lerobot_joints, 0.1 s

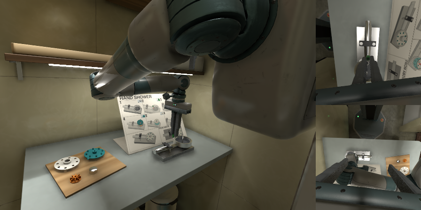R joints 136 10 -102 121 131 -68 98, 355 37 433, -1 -1 -100, 1 100 -1, 128. L joints 68 10 -88 113 69 -97 27, 433 -48 103, -1 1 -100, 96 27 0, 11. Torso joints 836. Base. Camera -113 429 406, 81 -54 -22, -54 -84 8
{"right_j1.pos": 135.9, "right_j2.pos": 9.7, "right_j3.pos": -101.9, "right_j4.pos": 121.0, "right_j5.pos": 130.8, "right_j6.pos": -67.6, "right_j7.pos": 98.0, "right_grip.pos": 100, "left_j1.pos": 67.5, "left_j2.pos": 10.5, "left_j3.pos": -88.3, "left_j4.pos": 113.1, "left_j5.pos": 68.8, "left_j6.pos": -96.7, "left_j7.pos": 27.0, "left_grip.pos": 9, "t1.pos": 835.6, "forward.pos": 0.0, "left.pos": 0.0, "turn_left.pos": 0.0}

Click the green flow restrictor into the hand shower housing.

{"right_j1.pos": 135.9, "right_j2.pos": 9.7, "right_j3.pos": -101.9, "right_j4.pos": 121.0, "right_j5.pos": 130.8, "right_j6.pos": -67.6, "right_j7.pos": 98.0, "right_grip.pos": 100, "left_j1.pos": 68.6, "left_j2.pos": 5.6, "left_j3.pos": -89.0, "left_j4.pos": 109.2, "left_j5.pos": 69.5, "left_j6.pos": -95.8, "left_j7.pos": 19.5, "left_grip.pos": 0, "t1.pos": 835.6, "forward.pos": 0.0, "left.pos": 0.0, "turn_left.pos": 0.0}
